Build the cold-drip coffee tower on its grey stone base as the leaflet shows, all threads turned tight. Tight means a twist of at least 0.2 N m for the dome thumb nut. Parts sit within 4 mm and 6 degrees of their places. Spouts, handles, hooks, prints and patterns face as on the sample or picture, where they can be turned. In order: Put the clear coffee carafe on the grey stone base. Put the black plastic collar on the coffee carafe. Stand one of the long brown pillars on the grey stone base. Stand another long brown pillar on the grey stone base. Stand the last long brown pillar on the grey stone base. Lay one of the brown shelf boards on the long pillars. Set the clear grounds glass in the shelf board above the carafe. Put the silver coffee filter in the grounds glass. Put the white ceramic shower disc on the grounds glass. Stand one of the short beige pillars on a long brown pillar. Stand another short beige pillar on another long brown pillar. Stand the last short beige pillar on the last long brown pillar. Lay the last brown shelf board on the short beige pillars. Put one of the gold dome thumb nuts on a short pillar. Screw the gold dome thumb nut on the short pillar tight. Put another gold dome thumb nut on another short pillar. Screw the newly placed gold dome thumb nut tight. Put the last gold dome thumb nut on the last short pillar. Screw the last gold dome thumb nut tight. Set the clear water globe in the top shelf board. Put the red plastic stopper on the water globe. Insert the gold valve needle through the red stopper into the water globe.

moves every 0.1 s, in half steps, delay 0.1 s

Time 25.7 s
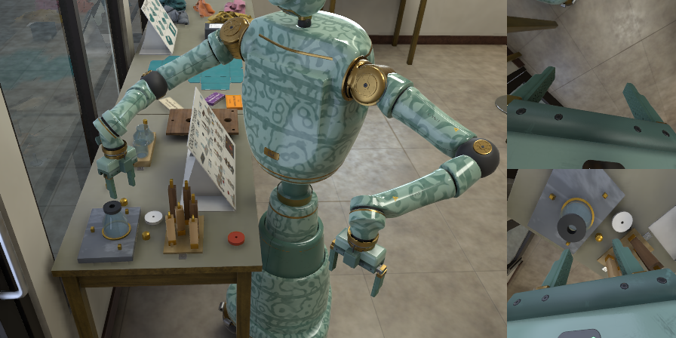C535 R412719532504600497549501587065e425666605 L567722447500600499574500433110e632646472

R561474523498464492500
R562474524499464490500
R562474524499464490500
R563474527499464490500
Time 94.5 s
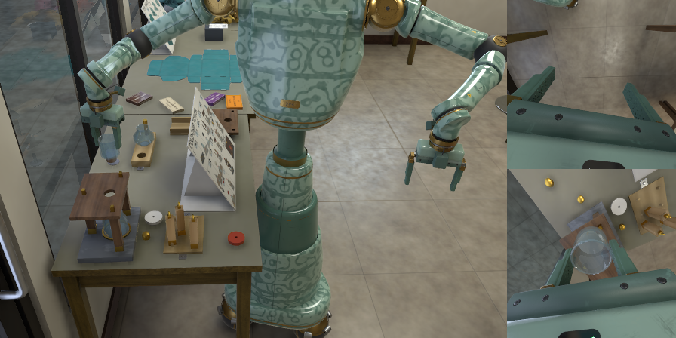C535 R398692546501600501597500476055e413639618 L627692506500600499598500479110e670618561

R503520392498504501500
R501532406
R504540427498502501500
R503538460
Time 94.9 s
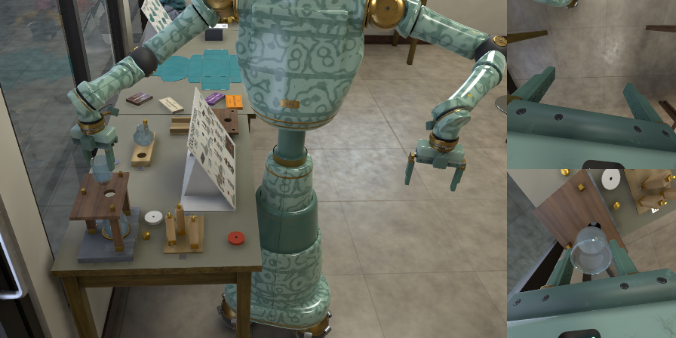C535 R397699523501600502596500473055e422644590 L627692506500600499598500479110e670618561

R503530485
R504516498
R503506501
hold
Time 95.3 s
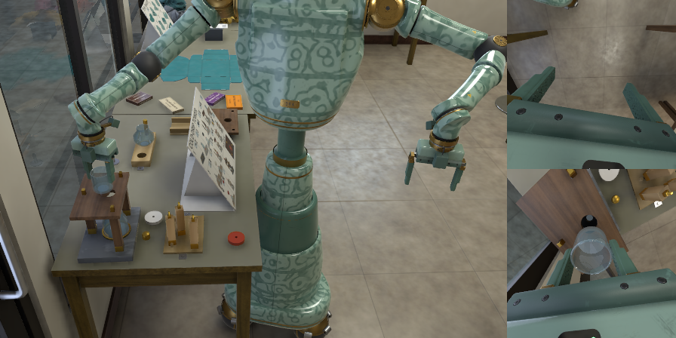C535 R398703521500600501596500473055e424645588 L627692506500600499598500479110e670618561

hold
hold
hold
R502500504
R504502507
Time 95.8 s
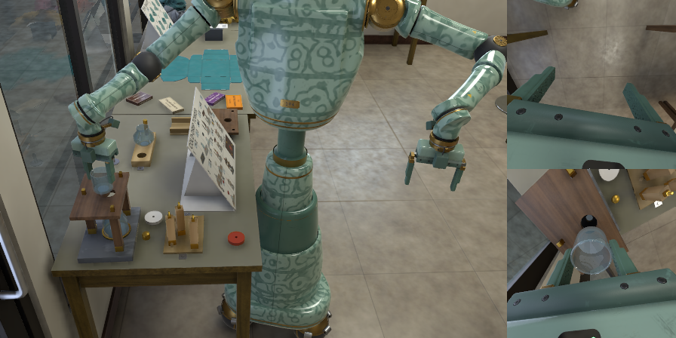C535 R398703521500600501596500473055e424645588 L627692506500600499598500479110e670618561

R504502512
R504502512
R502502512
R503502510
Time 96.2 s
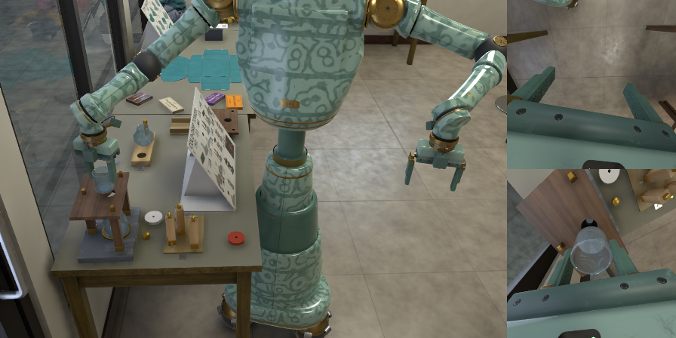C535 R398703523500600501596500473055e424646590 L627692506500600499598500479110e670618561

R504502512
R504504512
R503504510
R503504510
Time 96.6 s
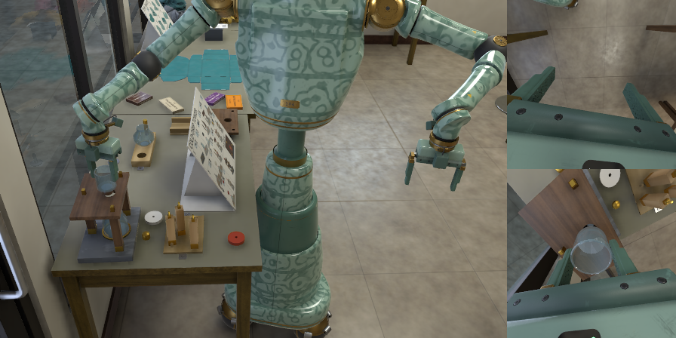C535 R399704526500600501596500474055e423647593 L627692506500600499598500479110e670618561

R502506508
R500508504498500501500
R501510502
R500510500
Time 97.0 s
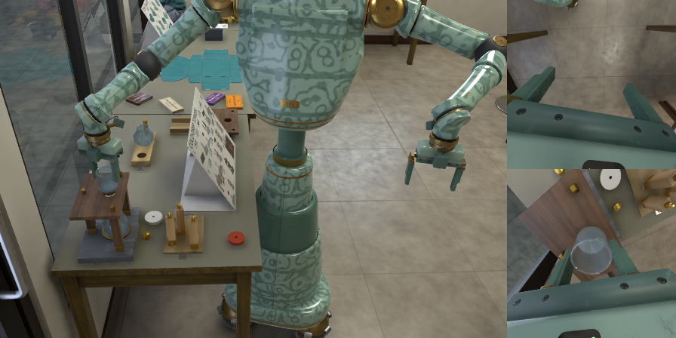C535 R399706527500600501596500474055e423647595 L627692506500600499598500479110e670618561

R500510500
R500508500
R501510502
R501510502
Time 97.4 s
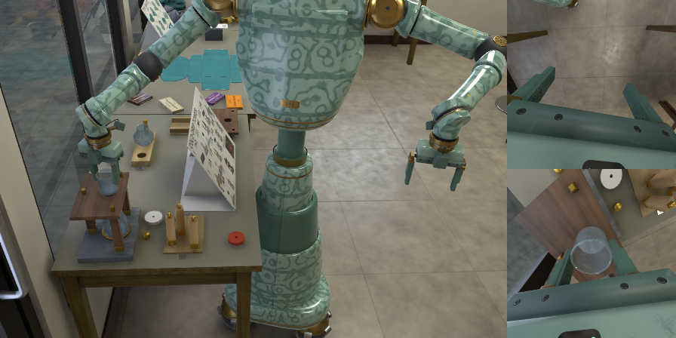C535 R399709527500600500596500474055e424648595 L627692506500600499598500479110e670618561

R501510502
R500510500
R500510500
R500508500
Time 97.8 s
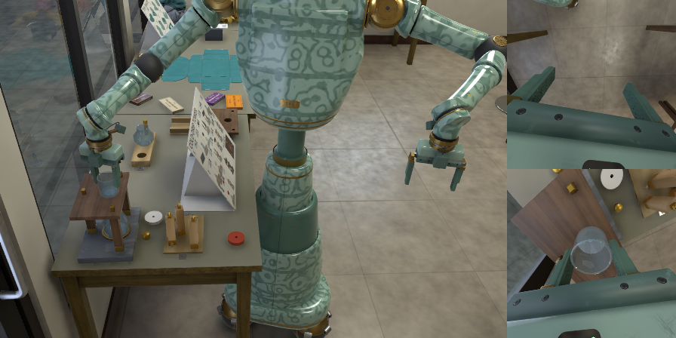C535 R399711527500600500596500474055e425649594 L627692506500600499598500479110e670618561

R501508502
R500498500
hold
R500500500
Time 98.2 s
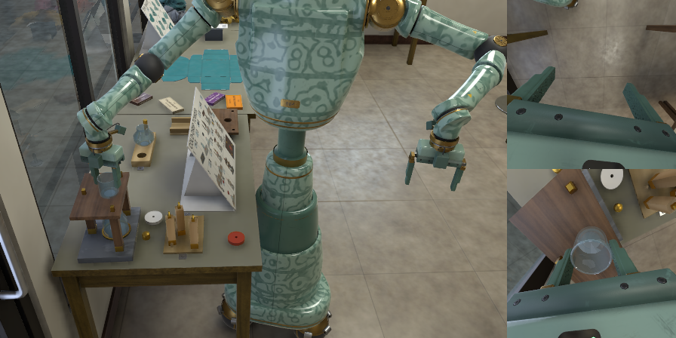C535 R399711527500600500596500474055e425649594 L627692506500600499598500479110e670618561

hold
hold
hold
R501500502500500500512
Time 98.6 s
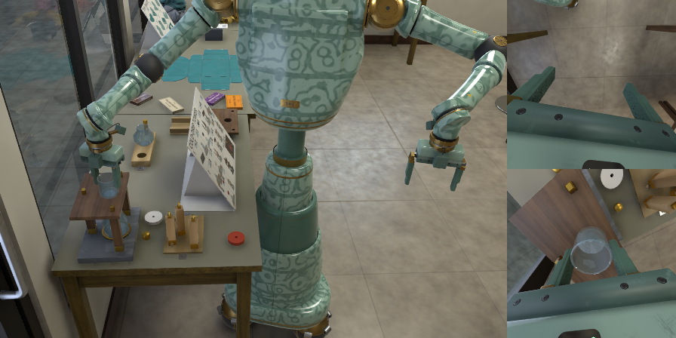C535 R400711527500600500596500474055e425649594 L627692506500600499598500479110e670618561

hold
hold
hold
R500494500
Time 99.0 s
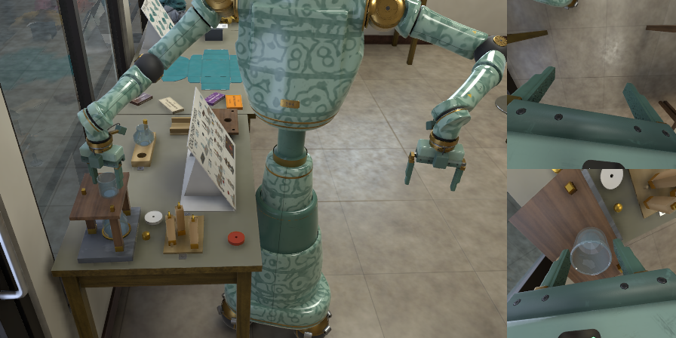C535 R400711527500600500596500474067e425649594 L627692506500600499598500479110e670618561

R500480500
R498462501
R499444503500502500500
R498438513500504500500
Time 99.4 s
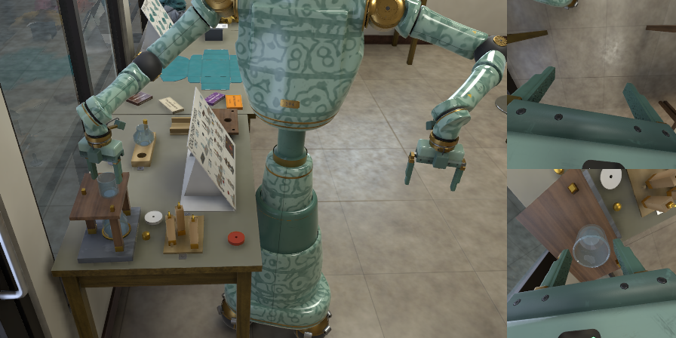C535 R400704527500600500596500473067e422647596 L627692506500600499598500479110e670618561

R492446532500504500500
R487468552501506497500
R481494574501508497500
R477516588500510500500
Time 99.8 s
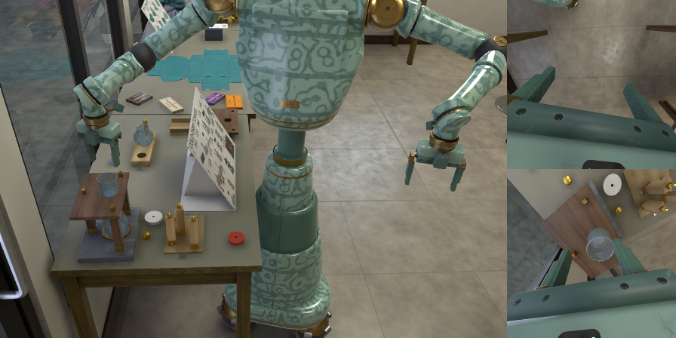C535 R397697537500600500595500468067e417643607 L627692506500600499598500479110e670618561

R475530593500512500500e488490586
R476540595502512499500e497492583
R476544595502512499500e502492579
R475544593500512500500e504492575
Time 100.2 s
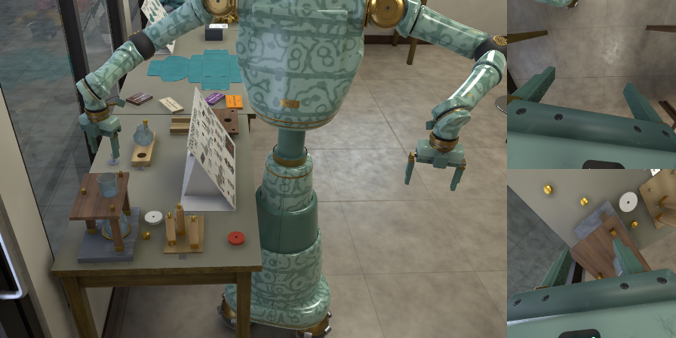C535 R392705558500600500592500460067e415641625 L627692506500600499598500479110e670618561

R475542593500512500500e510494569
R476542595500512500500e517500566
R478544594502512499500
R478544594502514499500
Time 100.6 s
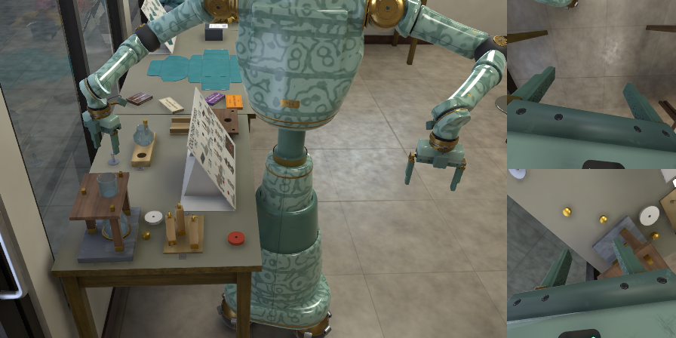C535 R387713575500600500588500453067e418640637 L627692506500600499598500479110e670618561

R477544592501514502500
R477544592501512502500
R477544592500512500500
R477544592500512500500
